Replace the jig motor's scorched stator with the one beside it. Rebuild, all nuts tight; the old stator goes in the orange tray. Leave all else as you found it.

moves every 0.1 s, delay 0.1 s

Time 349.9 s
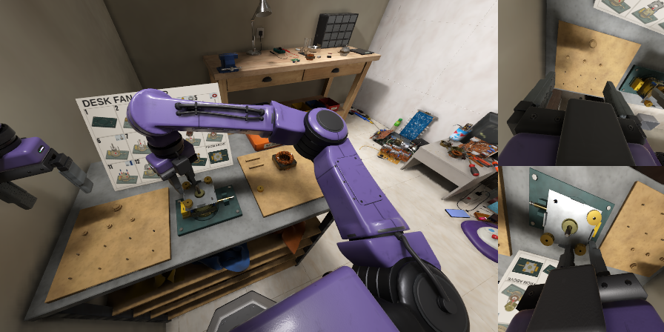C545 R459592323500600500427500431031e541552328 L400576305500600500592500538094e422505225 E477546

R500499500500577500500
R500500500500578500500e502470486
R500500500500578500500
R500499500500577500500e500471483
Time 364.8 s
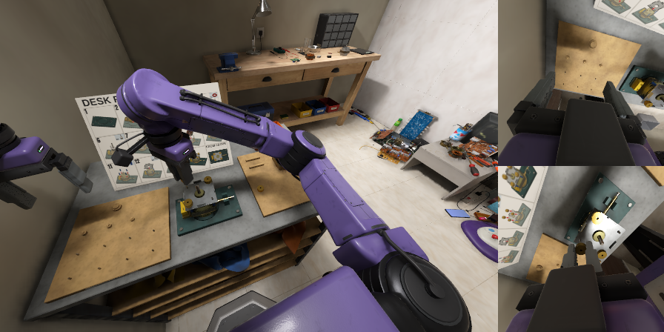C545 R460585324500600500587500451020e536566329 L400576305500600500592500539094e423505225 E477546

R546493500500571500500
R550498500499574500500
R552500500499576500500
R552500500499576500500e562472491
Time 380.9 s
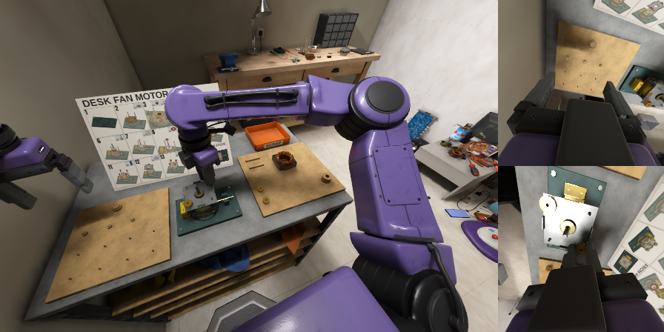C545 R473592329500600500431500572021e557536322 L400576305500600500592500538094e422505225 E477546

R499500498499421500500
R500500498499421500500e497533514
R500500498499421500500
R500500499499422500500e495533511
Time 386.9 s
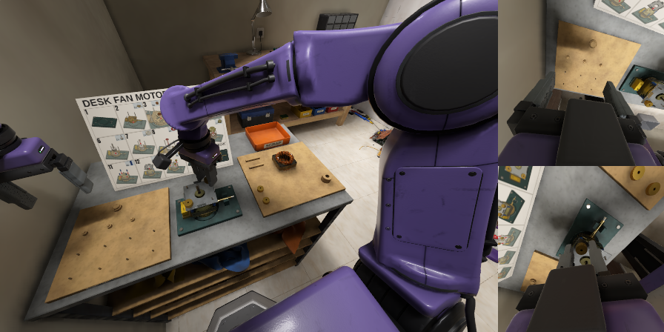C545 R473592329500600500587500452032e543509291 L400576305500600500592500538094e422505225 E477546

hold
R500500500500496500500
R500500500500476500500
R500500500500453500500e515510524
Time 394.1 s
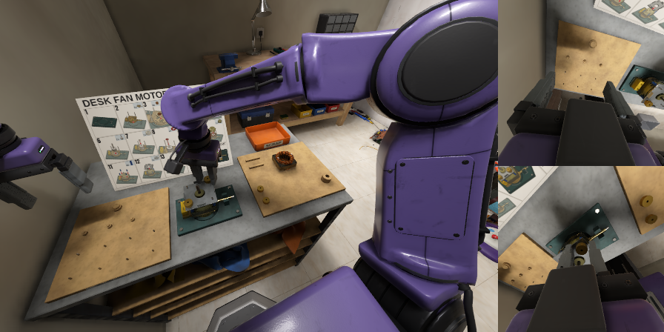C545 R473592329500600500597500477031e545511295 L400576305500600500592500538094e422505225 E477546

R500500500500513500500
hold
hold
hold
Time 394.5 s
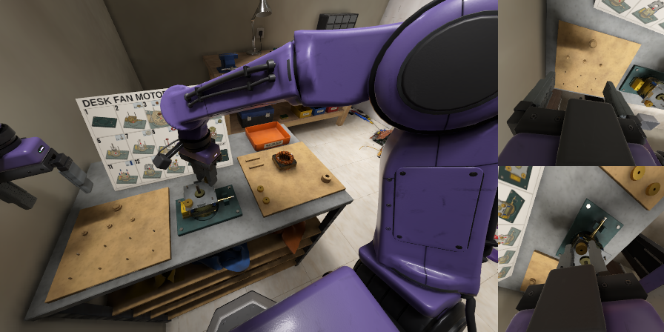C545 R473592329500600500588500452031e543509291 L400576305500600500592500538094e422505225 E477546

R500500500500500500469
hold
R500500500
hold
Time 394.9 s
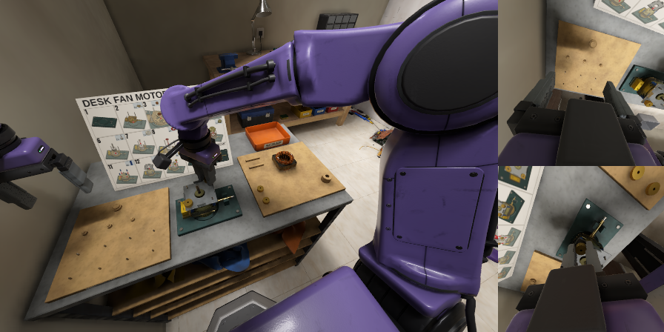C545 R473592329500600500587500451021e543509291 L400576305500600500592500538094e422505226 E477546

R500500500500496500500
R500500500500476500500
R500500500500453500500e515510524
R500500500500434500500
R500500500500426500500
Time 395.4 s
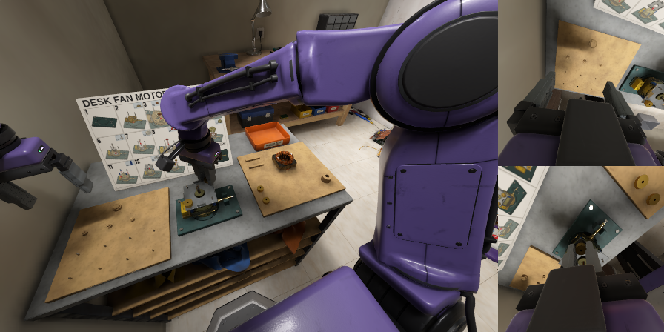C545 R473592329500600500593500462021e545510293 L400576305500600500592500538094e422505225 E477546

R499500500499423500500e520522537
R499500500499422500500
R499500500499421500500
R499500500499421500500e514528533
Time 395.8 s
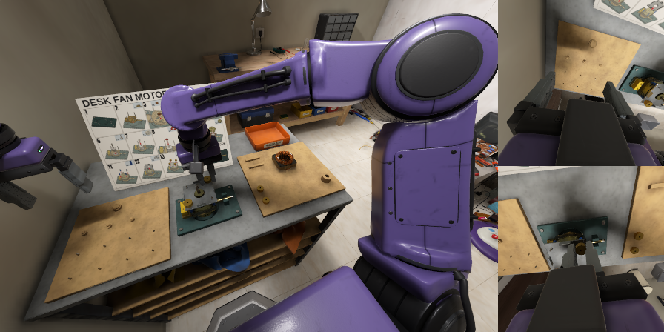C545 R473592329500600500587499549021e551516304 L400576305500600500592500538094e422505225 E477546

R499500500500421500500
R499500500499422500500
R499500500499422500500e509531527
R499500500499421500500
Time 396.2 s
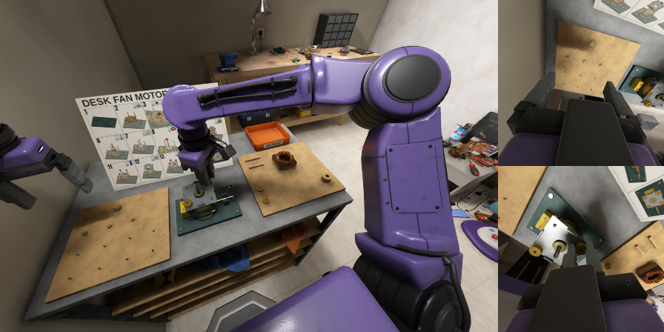C545 R473592329500600500530500595021e555524313 L400576305500600500592500538094e422505225 E477546

R499500499499421501500
R499500499499421501500e504532522
R499500499499421500500
R499500499500421500500e501533519
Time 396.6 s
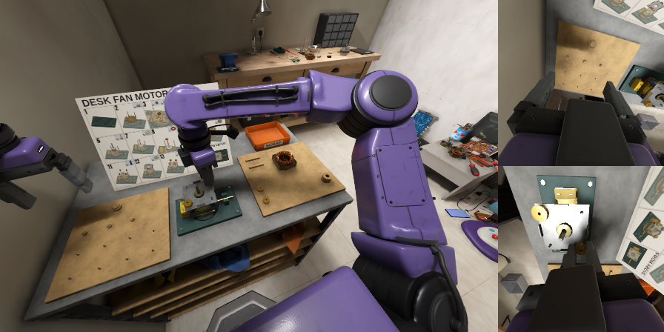C545 R473592329500600500439500579021e557533321 L400576305500600500592500538094e422505225 E477546

R499500499500422500500
R500500499499422500500e499534516
R500500498499421500500
R500500499499421500500e496534513
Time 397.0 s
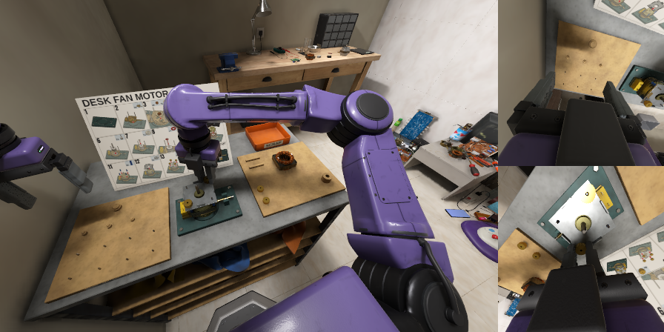C545 R473592329500600501401500517021e557543326 L400576305500600500592500538094e422505225 E477546

R500500499500421500500
R500500499500421500500e493533510
R500500499500421500500
R500500499500421500500e491533507
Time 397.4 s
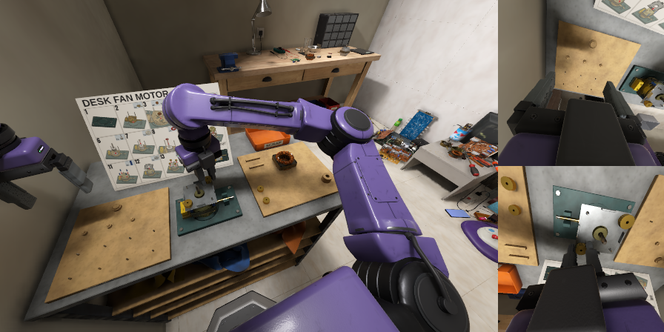C545 R473592329500600500423500436021e556553330 L400576305500600500592500538094e423505225 E477546

R501500499500421500500
R501500499500422500500e488532504
R500499500500422500500
R500499500500422499500
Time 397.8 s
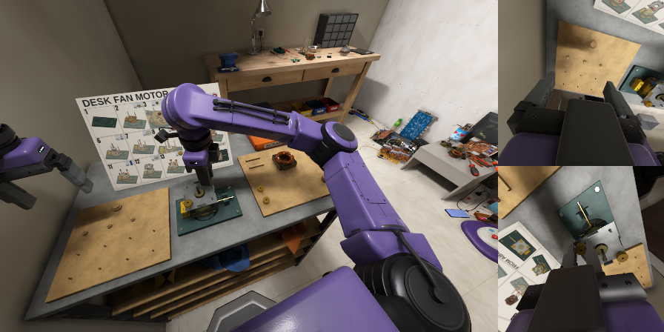C545 R473592329500600500509500400021e553563332 L400576305500600500592500538094e422505225 E477546

R500498500500421499500
R500498500500425500500e488522500
R500498500500445500500
hold
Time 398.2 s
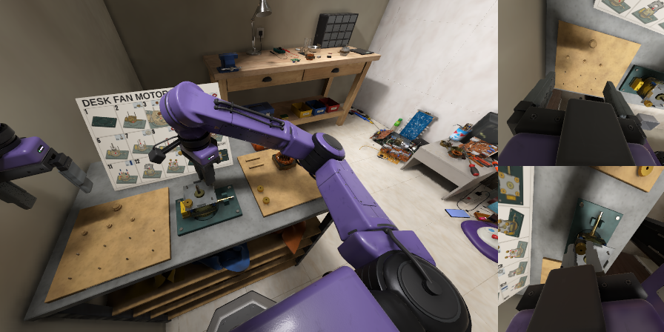C545 R473591329500600500581500441021e550571332 L400576305500600500592500539094e422505225 E477546

R500499501500487500500
hold
hold
hold
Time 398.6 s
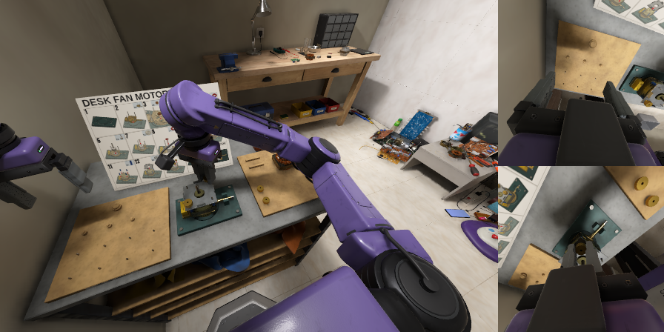C545 R473591329500600500594500465021e548574332 L400576305500600500592500538094e422505225 E477546

R501485501500511500500
R503473501500524500500
R510469505500543500500
R518476508500557500500e524463498
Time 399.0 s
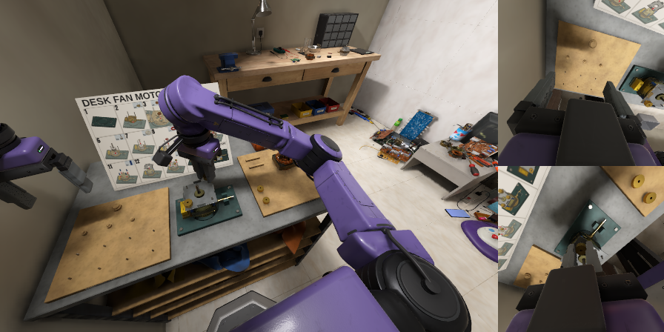C545 R474588329500600500590500457021e549570332 L400576305500600500592500538094e423505225 E477546

R526486513500569500500e535468497
R532493516500575500500e540473496
R535497518500578500500e543473493
R536499518500579500500e543476491
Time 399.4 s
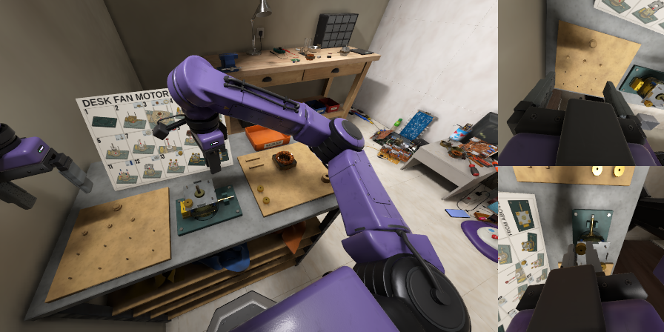C545 R479582331500600500552500415021e558559332 L400576305500600500592500538094e422505226 E477546

R536499518500579500500e542476488
R537499518500579500500e540477486
R537499518500579500500e538479485
R537500518500580500500e536482484
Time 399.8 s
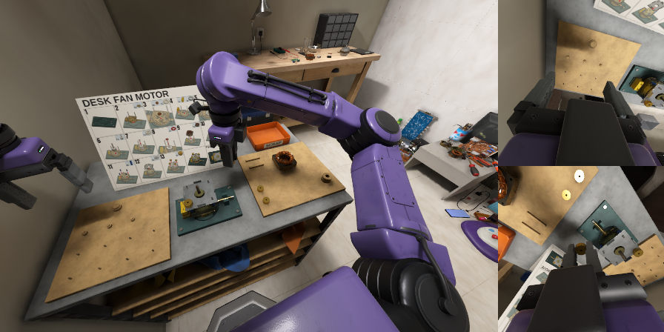C545 R490582337500600500470500405021e571551328 L400576305500600500592500538094e422505225 E477546

R535501517500580500500
R532505516500579500500
R528513514500577500500
R523524512500574499500e521496489
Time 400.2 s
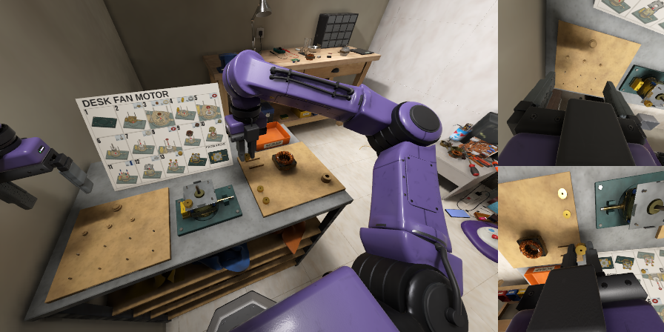C545 R502582343500600500408500462021e582546323 L400576305500600500592500538094e422505225 E477546

R516542508500573499500e516504494
R509556504500571500500e511509499
R504562502500560500500e508513502
R502559500500545500500
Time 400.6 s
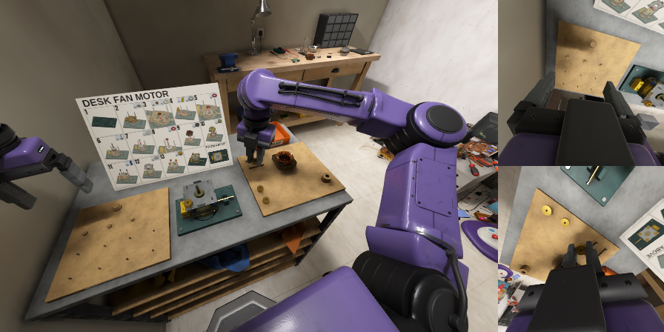C545 R509593346500600500413500550021e588546320 L400576305500600500592500539094e422505225 E477546

R501547500500527500500
R500534499
R500520499
hold
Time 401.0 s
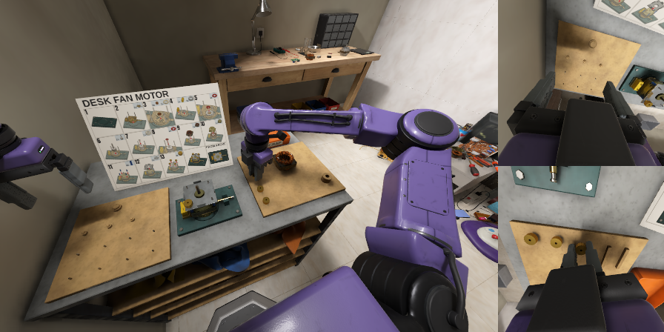C545 R509610346501600500439501580021e589549321 L400576305500600500592500538094e422505225 E477546

R500504500500501500500
R500501500
hold
hold
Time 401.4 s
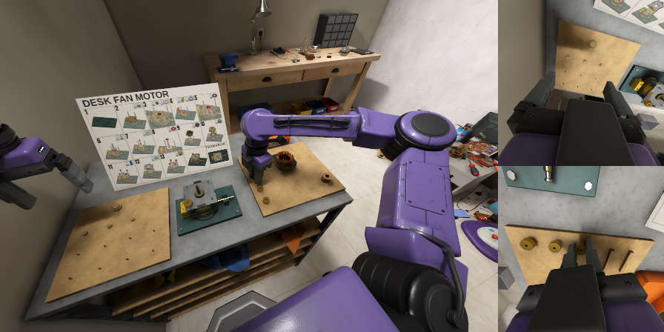C545 R509612346500600500441500581021e589550322 L400576305500600500592500538094e422505225 E477546

R500500500500500500510
hold
hold
hold
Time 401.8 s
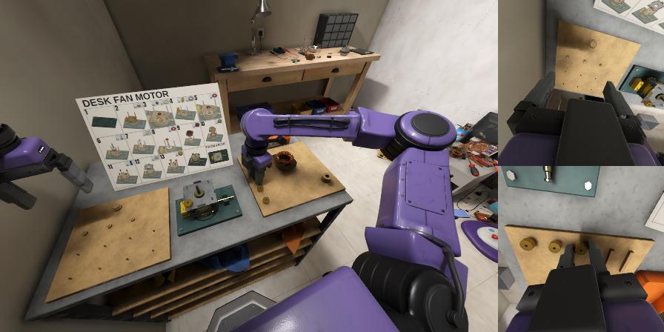C545 R509612346500600500441500581031e589550322 L400576305500600500592500538094e422505225 E477546

R500492500500503500500
R500478500500508500500
R500460500500519500500
R500443500500532500500e497471488
R497437497500544500500
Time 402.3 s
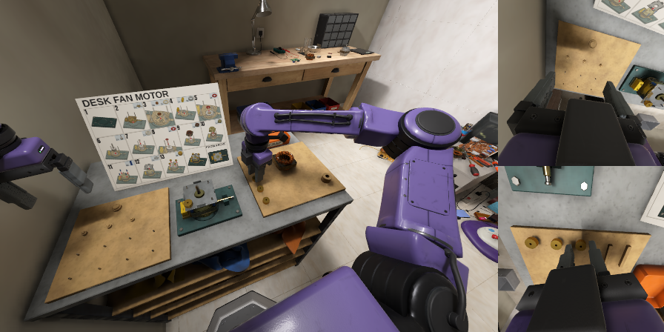C545 R509607346500600500447500585031e589547320 L400576305500600500592500538094e422505225 E477546

R493439494500551500500
R485450487500559500500
R477466481500566500500e476458480
R469480474500572500500e470459479
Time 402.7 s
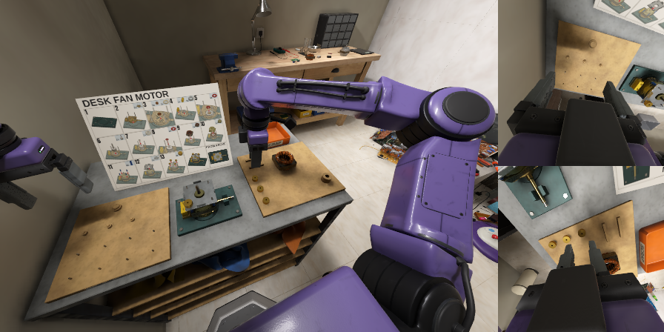C545 R507588345500600500496500600031e586535315 L400576305500600500592500538094e422505225 E477546

R463491469500575500500e465460478
R460496467500577500500e460459474
R459499466500578500500e456460470
R459500465500578500500e453462465
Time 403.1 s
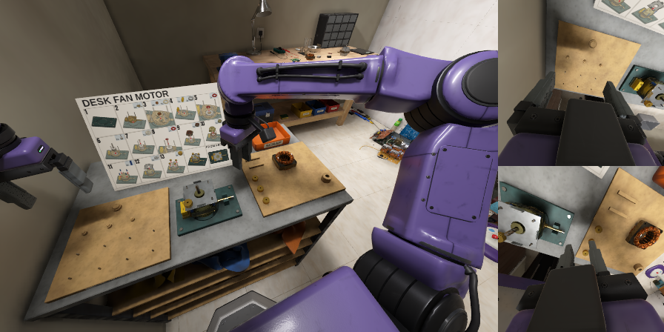C545 R497583336500600500568500573031e576522308 L400576305500600500592500539094e422505225 E477546

R458500465500578500500e451466460
R458500465500578501500e450470456
R458500465501578501500e454479462
R458500465501577501500e458487471
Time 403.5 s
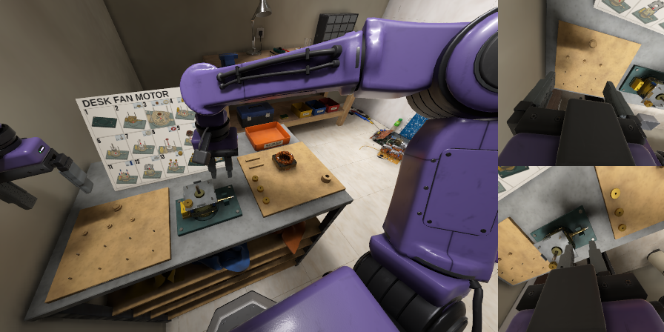C545 R484583325501600500600499497031e560511297 L400576305500600500592500538094e422505225 E477546

R458501465500577501500e458491470
R461505467500575501500e457492465
R466512471500570501500e458495461
R475519479500556500500e464498468
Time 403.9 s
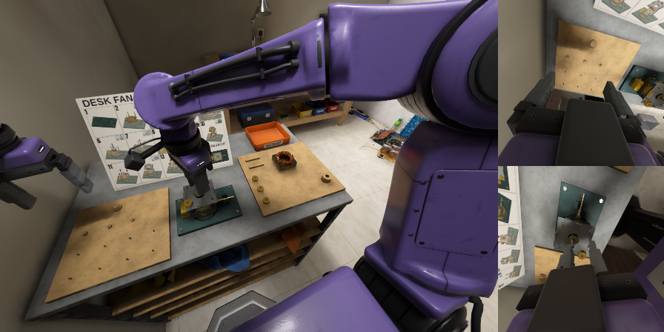C545 R472583316501600500572500431031e546507286 L400576305500600500592500539094e422505225 E477546

R485526488500536500500e475501481
R494524495500519501500
hold
R500508500
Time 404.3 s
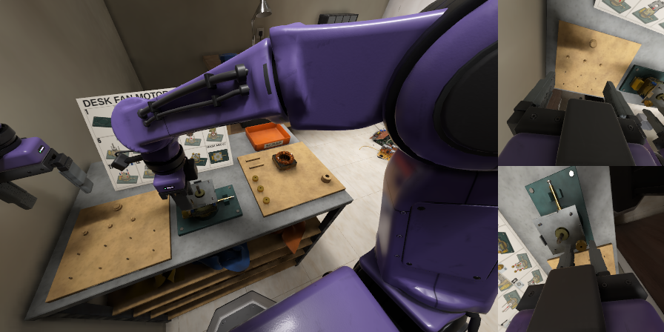C545 R464589310501600500522500402031e537506279 L400576305500600500592500538094e423505226 E477546

hold
hold
hold
hold
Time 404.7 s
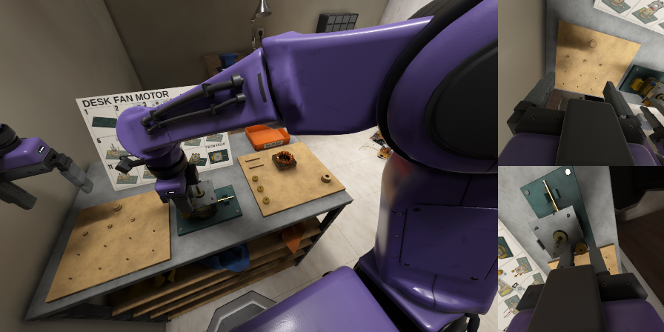C545 R464592309500600500518500402031e536507278 L400576305500600500592500538094e422505226 E477546

R501500500500500500469
hold
hold
hold
R500500499500487500500
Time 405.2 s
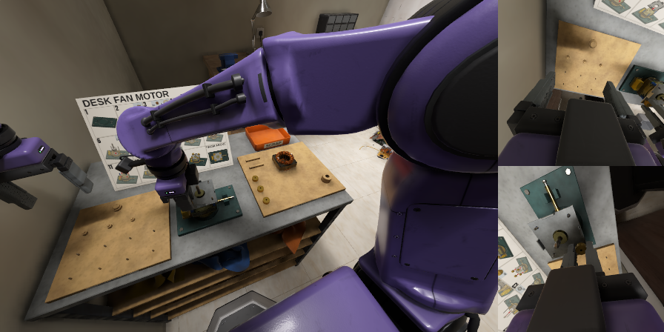C545 R464592309500600500518500402021e536507278 L400576305500600500592500538094e423505225 E477546

R500500499500463500500
R500500499500440500500e514507533
R500500500500426500500
R500500500499421500500e517515546
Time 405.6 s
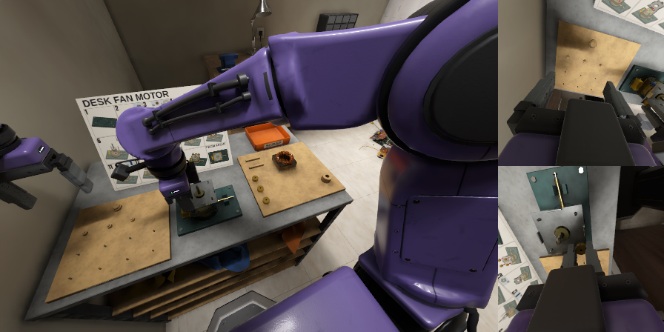C545 R464592309500600500546500411021e538507282 L400576305500600500592500538094e422505225 E477546

R500500500499420500500
R500500500499419500500e515522546
R500500500499419500500
R500500500499419500500e511528542
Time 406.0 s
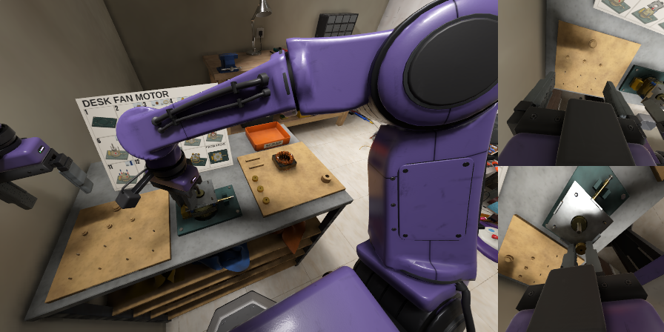C545 R464592309500600501594500467021e543512296 L400576305500600500592500538094e422505225 E477546

R500500500499419500500
R500500500500419500500e507531538
R500500500500419500500
R499500500500419500500e503534533
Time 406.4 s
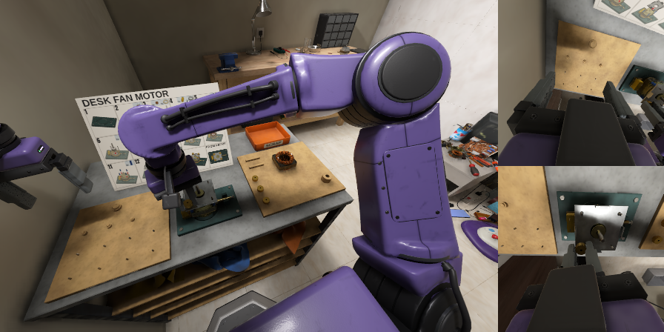C545 R464592309500600500585500552021e546520308 L400576305500600500592500538094e422505225 E477546

R499500500499419500500
R499500500499419500500e500537528
R499500500499418500500
R500500500499418500500e498538524
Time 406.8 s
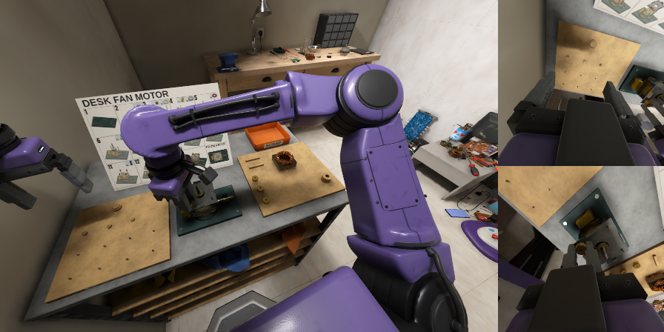C545 R464592309500600500502500600021e547530318 L400576305500600500592500538094e422505225 E477546

R500500500499418500500
R500500500499419500500e495539519
R500500500499419500500
R500500500500419500500e492539514
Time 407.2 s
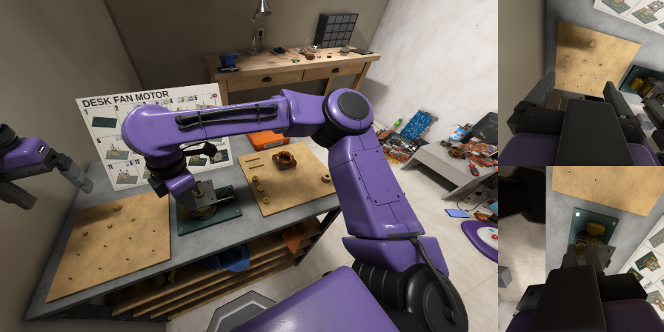C545 R464592309500600500424500565021e546542325 L400576305500600500592500538094e422505225 E477546

R500500500500419500500
R500500500500419500500e490540510
R500500499500419500500
R500500500500418500500e487538505
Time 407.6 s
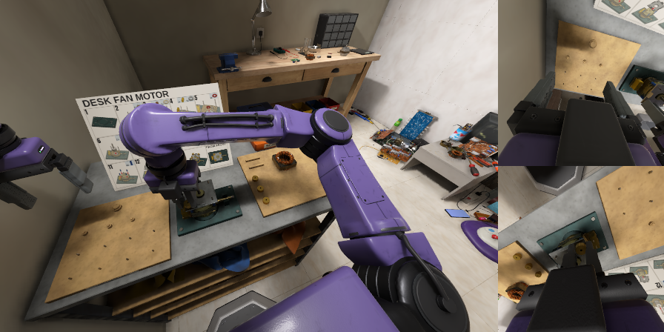C545 R464592309500600500400500493021e544554329 L400576305500600500592500538094e422505225 E477546

R500500500499418500500
R500500500499418500500e494522502
R499500500499419500500e497511501
R500500500499419501500e499502500
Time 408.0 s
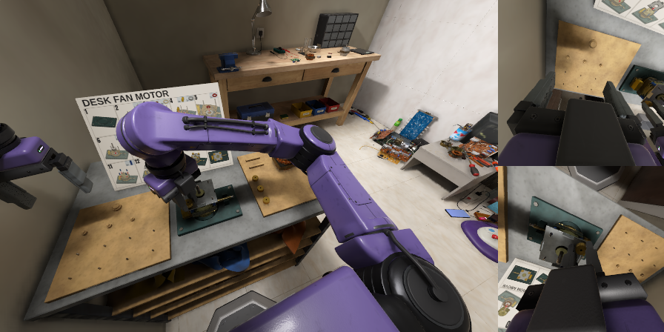C545 R464592309501600500452501412021e541564330 L400576305500600500592500539094e423505225 E477546

R500500500499419500500e498504500
R500500500499419500500e497507500
R500500500499418500500
R500500500499418500500
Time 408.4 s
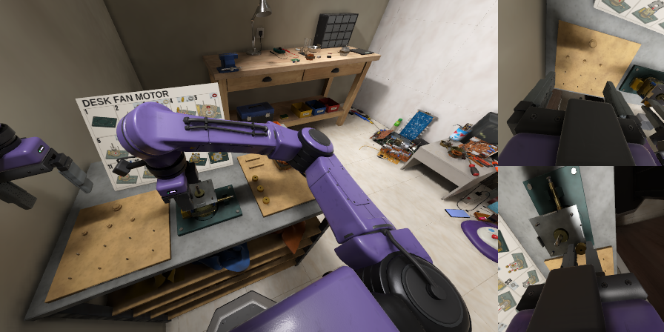C545 R464592309500600500537500407021e540566330 L400576305500600500592500538094e422505225 E477546

R500500500499418500500
R500500500500432500500
R500500500500455500500
hold
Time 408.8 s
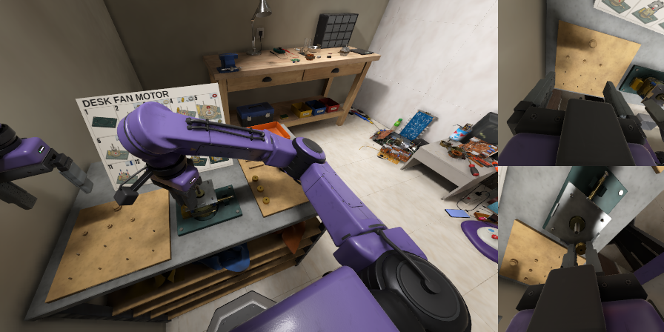C545 R464592309500600500595500468021e537573330 L400576305500600500592500538094e422505225 E477546

hold
hold
hold
hold
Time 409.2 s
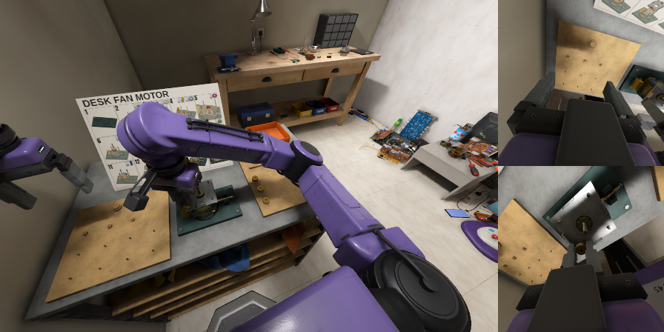C545 R464592309500600500599500487021e537574330 L400576305500600500592500538094e422505225 E477546

R499500500500506500510
R499500500500515500500
R500500500500535500500
R500500500500555500500
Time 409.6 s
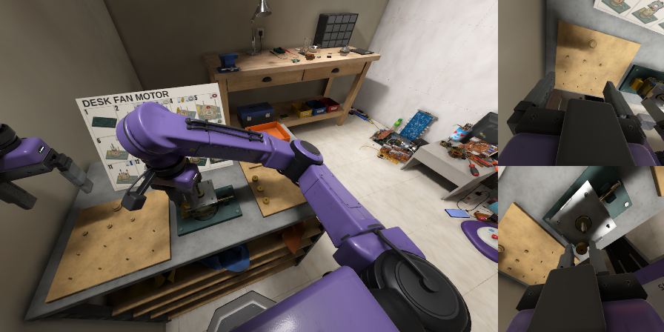C545 R464592309500600500598500479031e537574330 L400576305500600500592500538094e422505225 E477546

R501500500500571500500e512475502
R500500500500578500500
R500500500500581500500
R500499501500581500500e512464497
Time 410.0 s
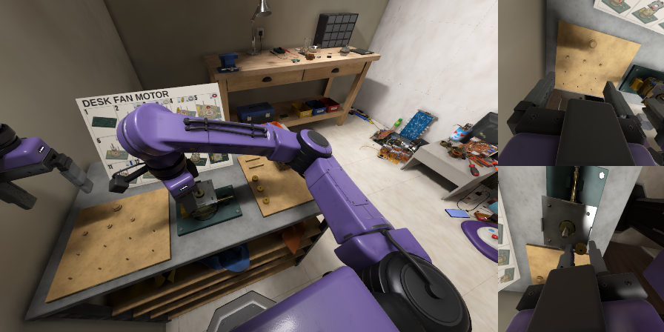C545 R464592309501600500558500418031e540567330 L400576305500600500592500538094e422505225 E477546

R500499500500582500500
R500499500501582501500e511466494
R500499500501582501500
R500500500501582500500
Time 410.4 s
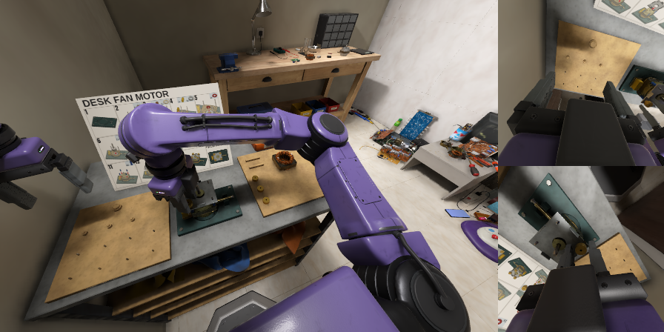C545 R464592309501600500484500401031e543555329 L400576305500600500592500538094e422505225 E477546

R500499501500582500500e508463487
R500499501500582500500
R500499501500582501500
R500500500500582500500e505464481
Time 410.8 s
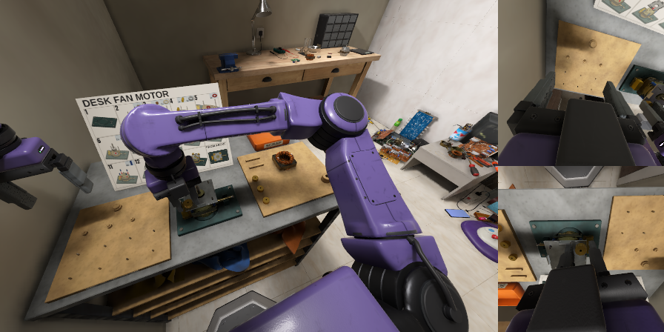C545 R464592309501600500408501461031e546543325 L400576305500600500592500538094e422505225 E477546

R500500500500581500500
R500500500500581500500e501467477
R500499500501582500500
R500499500501582500500e499467472
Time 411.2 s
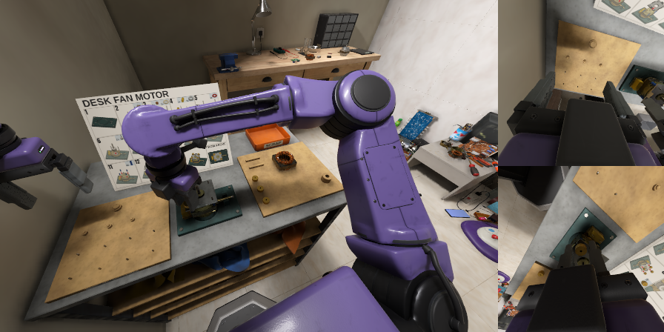C545 R464592309500600500412500547031e547531319 L400576305500600500592500538094e422505225 E477546

R500499500501582500500
R500500500500582500500
R500500501500582500500e494471466
R500499501500582500500
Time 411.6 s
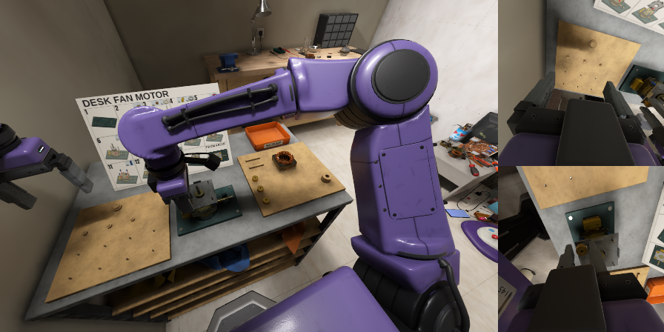C545 R464592309501600500470500595031e546521309 L400576305500600500592500539094e422505225 E477546

R501499501500582500500
R501499500501582500500e489477459
R500499500501582500500
R500500500501582500500
